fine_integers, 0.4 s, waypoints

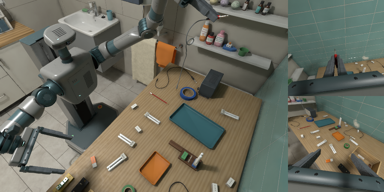R 466 -412 238, 62 43 -65, 57 -82 -1, 128. L 785 246 604, 91 -9 -41, -10 -99 -1, 11. Base. Camera 869 -460 884, -33 56 -76, 86 50 0
46637,-41202,23790,-25263,-7805,-11592,12800,78549,24588,60418,25924,-1341,16794,1146,0,0,0

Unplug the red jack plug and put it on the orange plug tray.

46632,-41201,23793,-25262,-7817,-11605,12800,81582,11109,52806,24658,-5908,14378,48,5,-2,1
